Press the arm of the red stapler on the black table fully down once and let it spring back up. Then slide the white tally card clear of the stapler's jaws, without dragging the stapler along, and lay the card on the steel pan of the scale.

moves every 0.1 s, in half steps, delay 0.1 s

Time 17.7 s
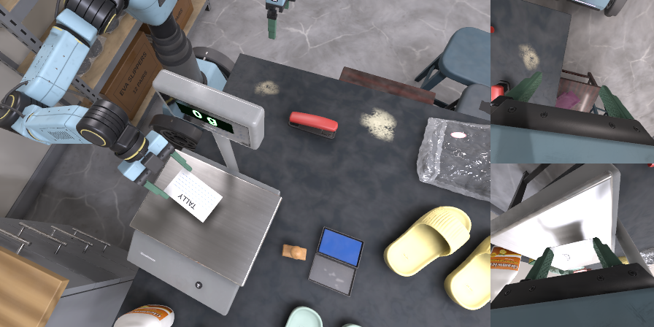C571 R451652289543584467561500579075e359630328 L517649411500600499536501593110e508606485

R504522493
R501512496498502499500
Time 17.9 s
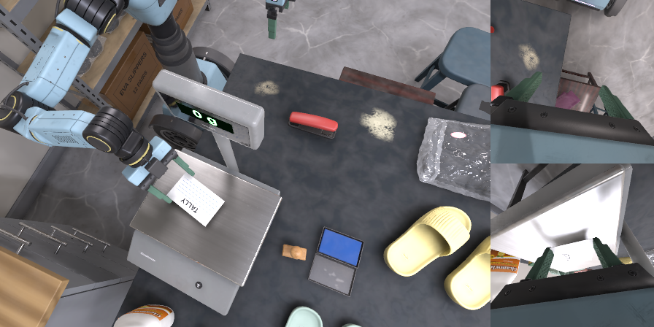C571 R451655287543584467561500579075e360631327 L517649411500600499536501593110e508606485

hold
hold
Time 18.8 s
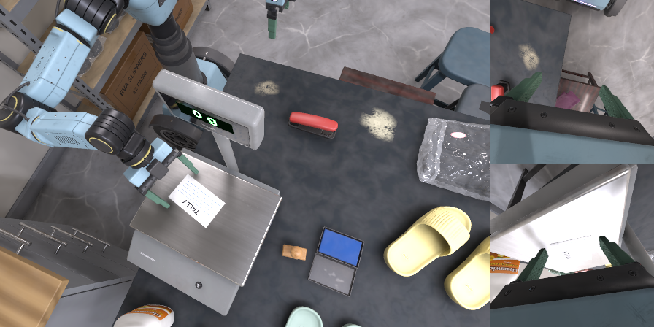C571 R451656287543584466562500578098e359631328 L517649411500600499536501593110e508606485

R496462505
R489440509
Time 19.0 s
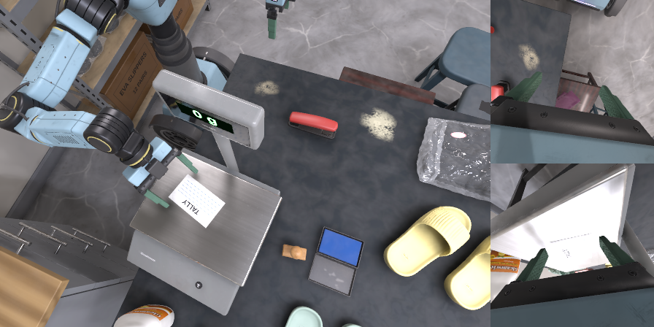C571 R451654287543584466562500578098e360631327 L517649411500600499536501593110e508606485

R481428515
R472428523
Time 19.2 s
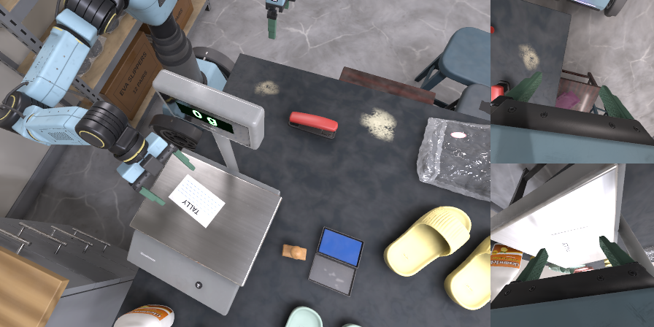C571 R450648288543584466562500578098e360630327 L517649411500600499536501593110e508606485

R469442523
R476462519
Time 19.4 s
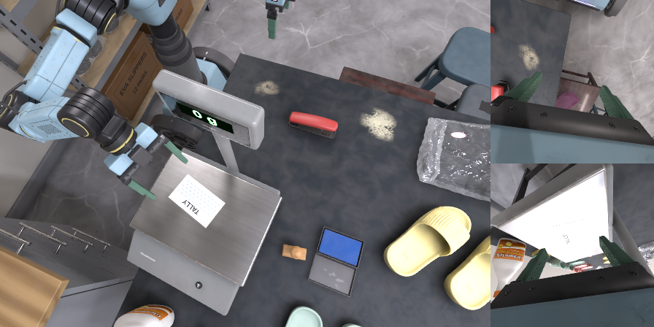C571 R448641290543584466562500579098e360629327 L517649411500600499536501593110e508606485

R485482511
R495494503
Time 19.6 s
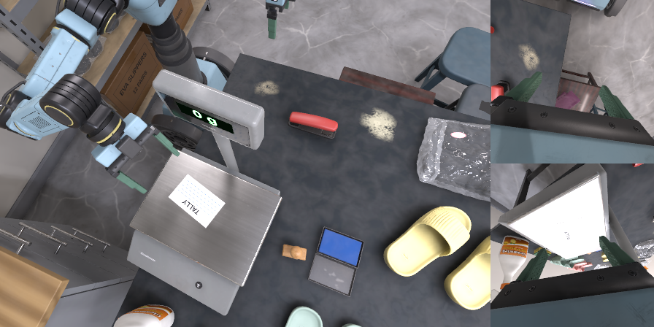C571 R444635293543584466562500579098e359630327 L517649411500600499536501593110e508606485

hold
hold
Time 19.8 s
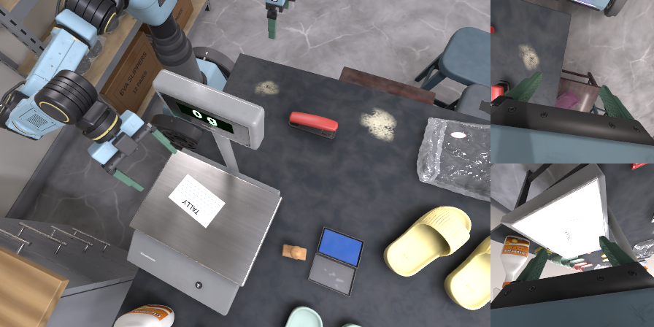C571 R444634293543584466562500579098e359630328 L517649411500600499536501593110e508606485

hold
R500500500
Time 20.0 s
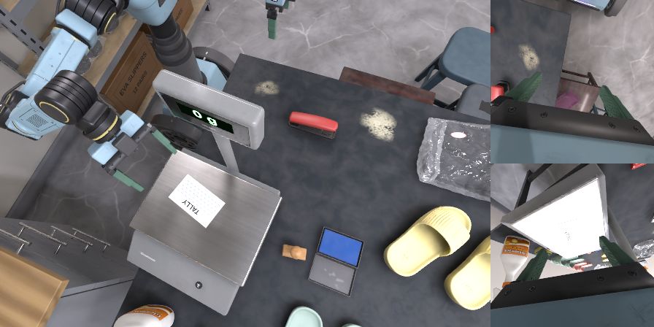C571 R444634293543584466562500579098e359630327 L517649411500600499536501593110e508606485

hold
hold
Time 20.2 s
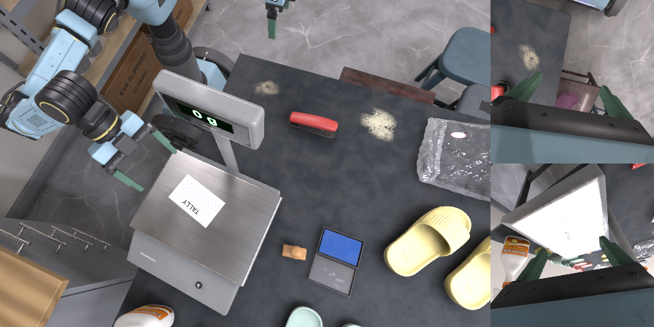C571 R444634293543584466562500579098e359630327 L517649411500600499536501593110e508606485

hold
hold
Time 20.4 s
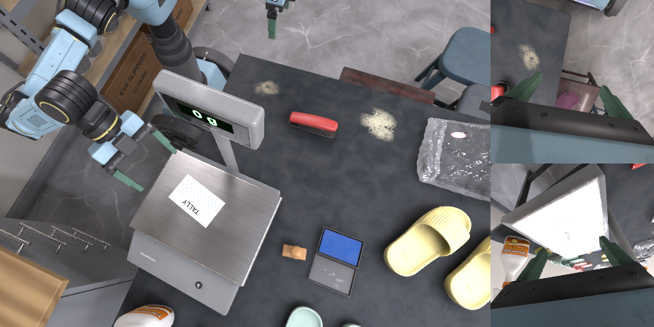C571 R444634293543584466562500579098e359630327 L517649411500600499536501593110e508606485

hold
hold
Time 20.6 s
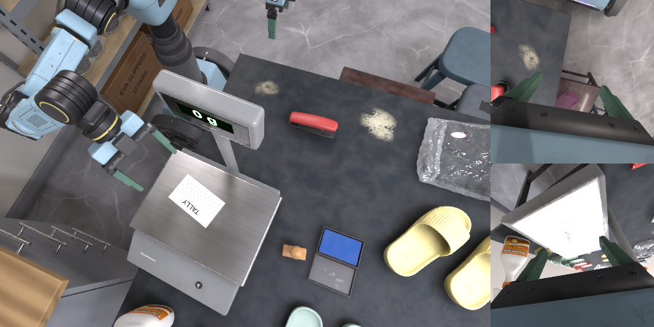C571 R444634293543584466562500579098e359630327 L517649411500600499536501593110e508606485

done
